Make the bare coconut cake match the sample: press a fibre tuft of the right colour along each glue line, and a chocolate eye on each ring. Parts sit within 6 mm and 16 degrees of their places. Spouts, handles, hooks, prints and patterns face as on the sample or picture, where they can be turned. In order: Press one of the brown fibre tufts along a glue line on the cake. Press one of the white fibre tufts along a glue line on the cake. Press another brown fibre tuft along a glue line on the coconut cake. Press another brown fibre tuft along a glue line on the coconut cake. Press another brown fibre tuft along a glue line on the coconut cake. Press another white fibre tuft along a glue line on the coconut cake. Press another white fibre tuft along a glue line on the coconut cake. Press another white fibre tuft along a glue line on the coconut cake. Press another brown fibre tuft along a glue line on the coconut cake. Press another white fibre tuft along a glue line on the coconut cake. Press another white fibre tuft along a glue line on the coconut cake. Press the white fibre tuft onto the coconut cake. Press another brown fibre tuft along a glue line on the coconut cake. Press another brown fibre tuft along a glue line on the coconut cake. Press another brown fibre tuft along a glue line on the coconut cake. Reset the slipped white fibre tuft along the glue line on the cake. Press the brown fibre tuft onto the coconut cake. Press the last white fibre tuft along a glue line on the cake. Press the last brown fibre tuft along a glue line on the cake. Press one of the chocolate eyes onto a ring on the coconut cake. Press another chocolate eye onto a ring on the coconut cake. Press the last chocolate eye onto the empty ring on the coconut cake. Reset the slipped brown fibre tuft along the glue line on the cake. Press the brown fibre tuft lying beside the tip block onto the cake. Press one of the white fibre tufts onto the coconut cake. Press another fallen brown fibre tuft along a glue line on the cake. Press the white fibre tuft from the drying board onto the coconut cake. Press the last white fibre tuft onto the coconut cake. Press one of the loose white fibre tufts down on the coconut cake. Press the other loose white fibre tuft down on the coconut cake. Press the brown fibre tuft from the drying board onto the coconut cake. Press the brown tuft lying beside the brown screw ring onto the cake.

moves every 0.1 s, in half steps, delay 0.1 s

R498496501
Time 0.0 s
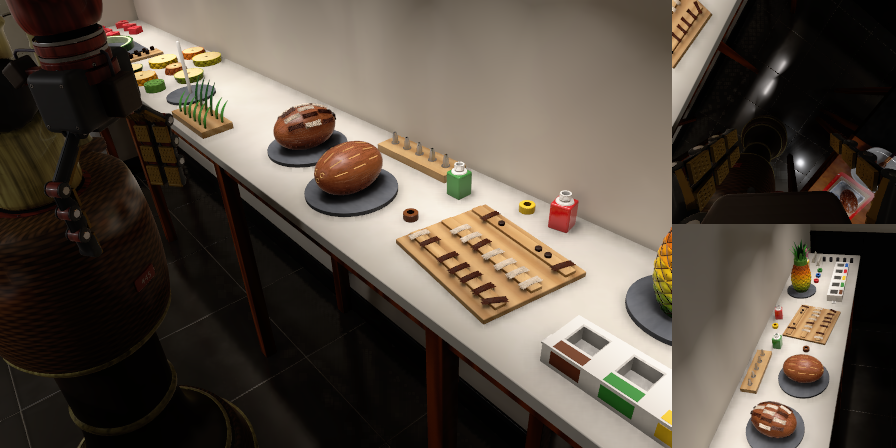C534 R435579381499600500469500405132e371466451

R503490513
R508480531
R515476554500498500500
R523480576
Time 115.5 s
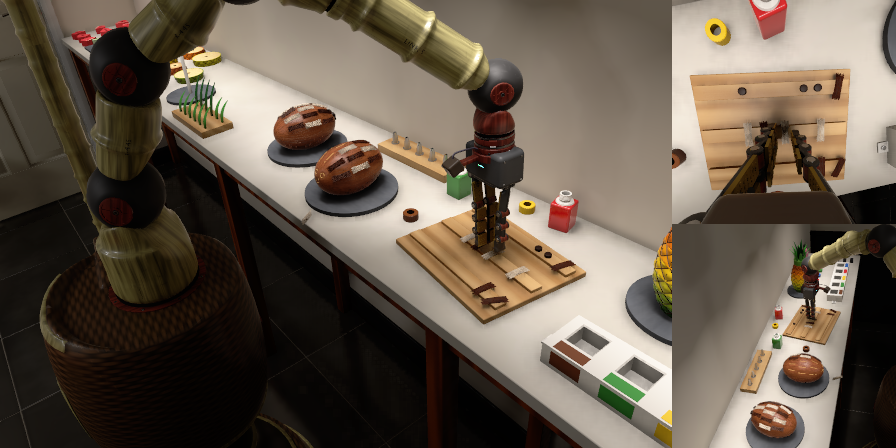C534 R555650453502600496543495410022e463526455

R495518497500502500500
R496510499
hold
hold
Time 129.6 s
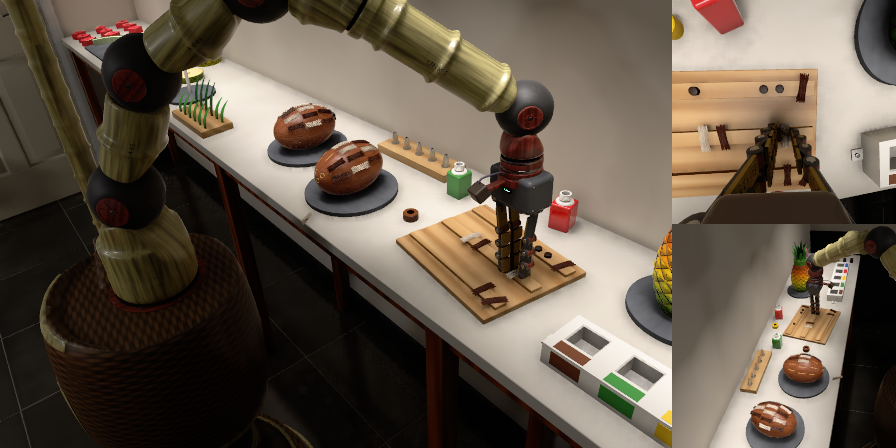C534 R562654438502600496546495411021e470531449

hold
hold
hold
hold
R496492501500500500497
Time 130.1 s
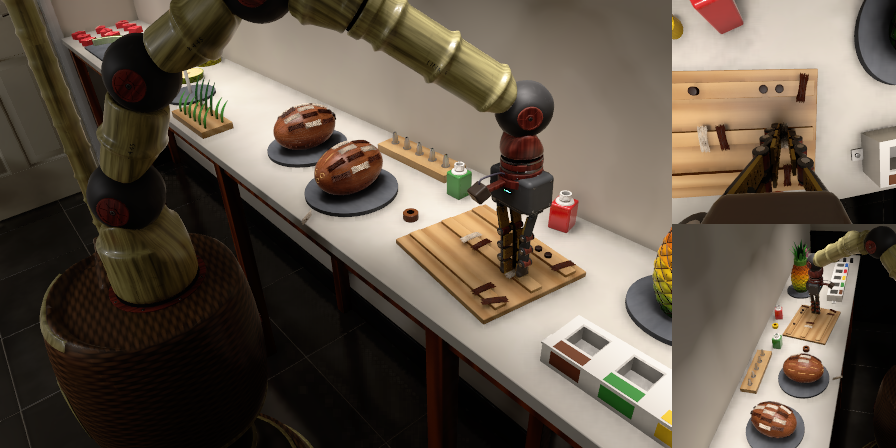C534 R562654438502600495546495411011e470531449

R496482501
R494472507
R487460519496498499500
R476450537494498498500
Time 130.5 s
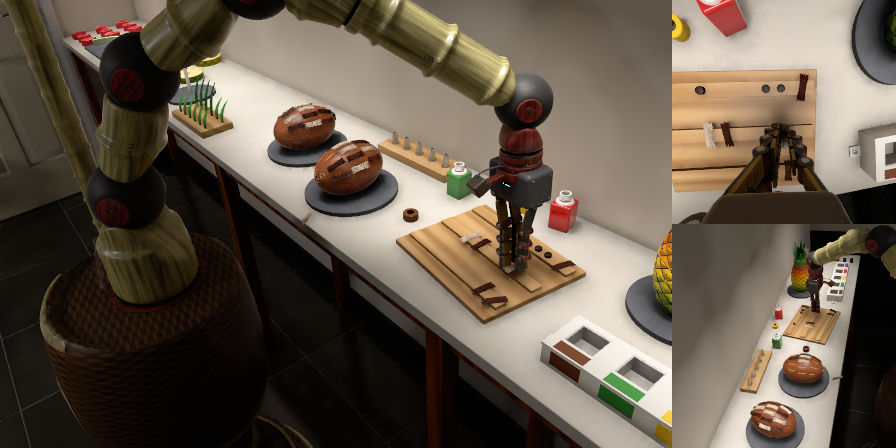C534 R561649440502600495546494411011e467529450

R465446555494500500500
R456448567491500502500
R453452577489500501500
R450454582487500501500
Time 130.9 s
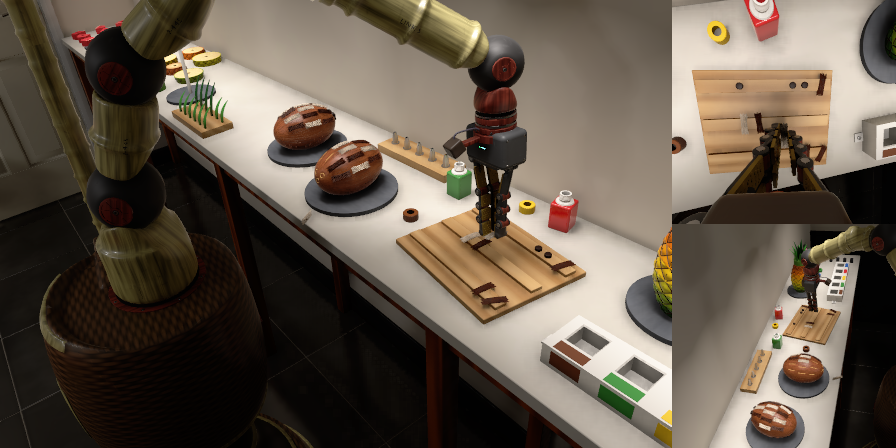C534 R552639453502599488546488412011e457521457

R447458583487498501500
R447462583487498503500
R447464585487500503500
R447466585487500503500
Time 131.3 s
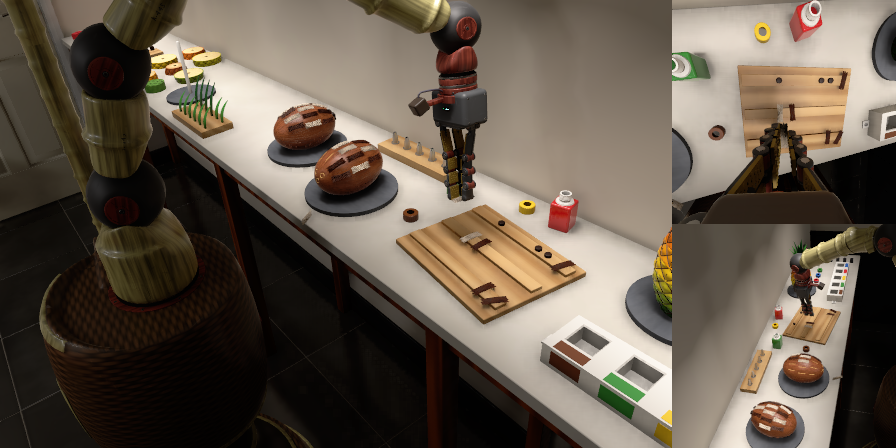C534 R541631472502597477547479414011e448517466

R447468585487500503500
R447472585487500503500
R446476587487498501500
R444478587487498501500
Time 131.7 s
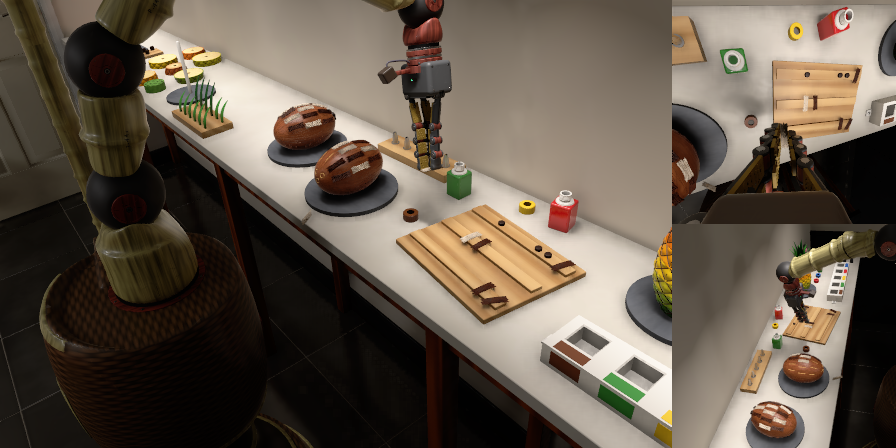C534 R530625491502594467548470418011e442515474

R445480585487500503500
R447482585487500503500
R447486585487500503500
R444492587487500503500
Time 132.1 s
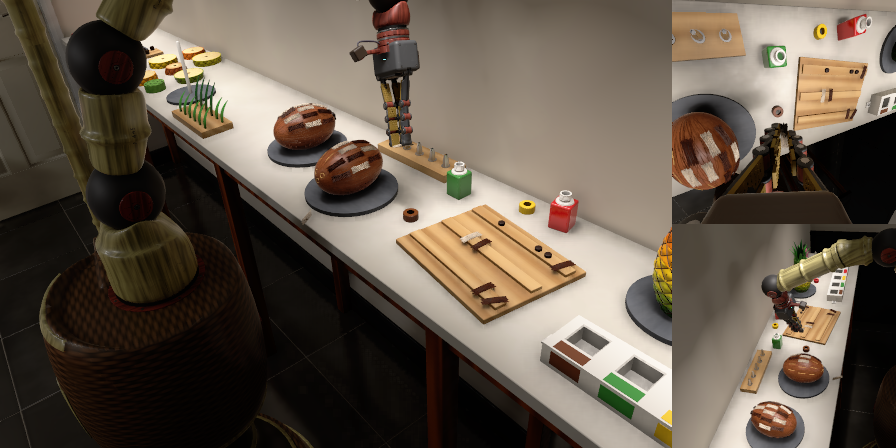C534 R518621510501590457549461422011e439516484

R443496584487500503500
R443500584489498501500
R443508582491498502500
R444516578491500502500
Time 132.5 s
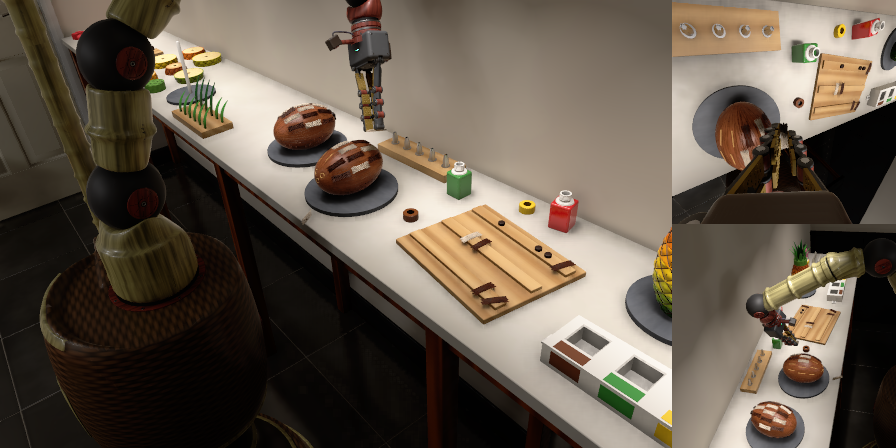C534 R506622530502585448550454426011e438519496

R449526569491500502500
R459530553493500502500
R472530530
R485524511499500502500
